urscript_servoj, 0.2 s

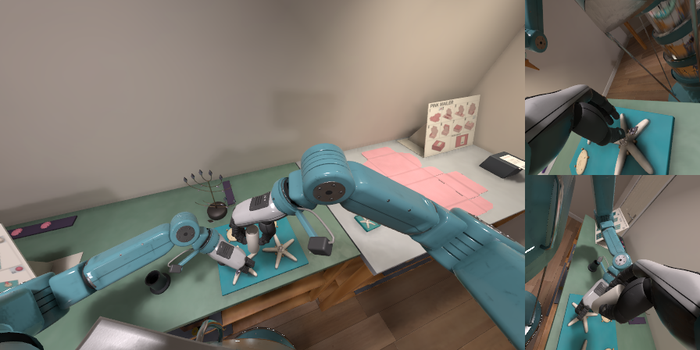R joints 67 16 -66 120 72 -77 6, 301 67 282, -5 2 -100, 1 100 2, 21, tips 15 27 124, 21 63 126, 4 62 124. L joints 15 44 -41 117 70 -61 -61, 308 120 66, 12 -11 -99, 14 99 -10, 18, tips 15 -30 125, 21 -63 125, 4 -63 125. Torso joints 367. Base. Head 10 44. Camera 130 14 647, 71 13 -70, 18 -98 0
servoj([1.1733, 0.2773, -1.1531, 2.1009, 1.2573, -1.3512, 0.1072]) # right
rq_move(200) # right
set_thumb([0.015, 0.027, 0.124]) # right
set_index([0.021, 0.063, 0.126]) # right
set_middle([0.004, 0.062, 0.124]) # right
servoj([0.2549, 0.7651, -0.7176, 2.0372, 1.2227, -1.0601, -1.0612]) # left
rq_move(207) # left
set_thumb([0.015, -0.030, 0.125]) # left
set_index([0.021, -0.063, 0.125]) # left
set_middle([0.004, -0.063, 0.125]) # left
set_torso([0.367])
set_base([0.000, 0.000, 0.0000])
set_head([0.1762, 0.7690])

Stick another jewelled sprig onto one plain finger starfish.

rq_move(239) # right
set_thumb([0.016, 0.035, 0.123]) # right
set_index([0.021, 0.057, 0.124]) # right
set_middle([0.005, 0.061, 0.124]) # right
servoj([0.2265, 0.7640, -0.6801, 2.0506, 1.2928, -0.9314, -1.2518]) # left
rq_move(206) # left
set_base([0.000, 0.000, -0.0001])
